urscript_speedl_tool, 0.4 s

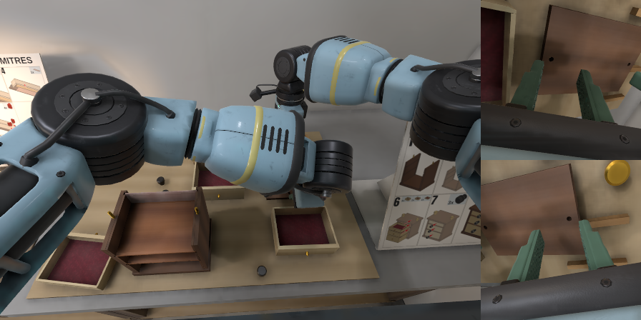R 123 445 444, 1 99 -17, -5 17 98, 42. L 129 456 298, -3 90 43, -5 -43 90, 40. Base. Head -3 50. Camera 520, 0 77 64, 100 0 0

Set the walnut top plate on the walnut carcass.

speedl(in_tool([0.003, 0.015, 0.065, 0.00, 0.00, 0.00]), a=5) # right
rq_move(158) # right
speedl(in_tool([0.001, -0.020, 0.064, 0.02, -0.01, 0.02]), a=5) # left
rq_move(163) # left
set_base([0.000, 0.000, 0.000])
set_head([0.00, 0.00])
